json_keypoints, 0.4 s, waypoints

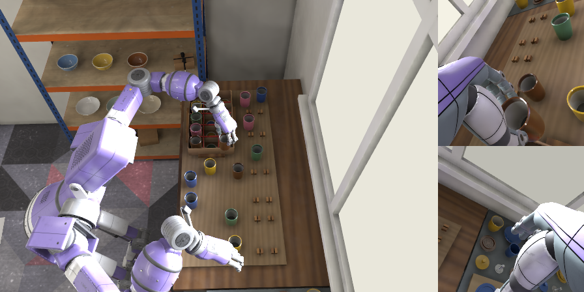R 555 -174 357, 0 0 -100, 100 0 0, 96, tips 15 -12 123, 21 106 124, 4 106 125, -13 107 122. L 488 396 165, 0 0 -100, -80 61 -1, 43, tips 15 -17 124, 24 -76 125, 6 -75 125, -10 -43 56. Base. Camera 632 -547 1506, -10 55 -83, 99 15 -2
{"right": {"points": [554.9, -174.1, 477.4, 496.9, -173.8, 357.4, 612.9, -173.8, 357.4], "thumb": [14.9, -12.0, 123.1], "index": [21.1, 105.6, 124.2], "middle": [3.9, 106.3, 125.3], "ring": [-12.6, 106.7, 121.6]}, "left": {"points": [487.7, 396.4, 284.8, 463.0, 415.3, 164.7, 513.5, 376.9, 165.0], "thumb": [15.2, -17.1, 124.4], "index": [24.3, -76.1, 125.4], "middle": [6.1, -75.0, 125.2], "ring": [-10.1, -42.7, 55.5]}, "base": [0.0, 0.0, 0.000]}

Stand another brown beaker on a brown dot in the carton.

{"right": {"points": [555.1, -174.2, 477.3, 497.1, -174.1, 357.3, 613.1, -174.1, 357.3]}, "left": {"points": [449.0, 484.4, 285.4, 428.6, 497.9, 165.5, 469.6, 471.5, 165.4], "thumb": [16.2, -37.1, 120.4], "index": [22.3, -65.7, 123.4], "middle": [6.1, -66.0, 123.2], "ring": [-10.0, -42.0, 56.0]}, "base": [0.0, -0.1, 0.000]}
